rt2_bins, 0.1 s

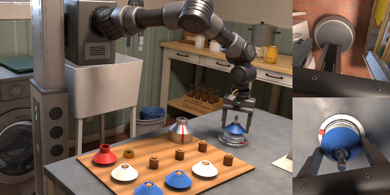R 394 -671 61, 0 0 -100, -59 81 0, 77. L 316 -17 263, 0 0 -100, 0 -100 0, 110. Base. Camera -537 -1473 536, 52 80 -30, 85 -53 6

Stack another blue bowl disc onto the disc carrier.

0 128 127 123 128 128 128 90 128 128 128 128 128 128 0 128 128 128
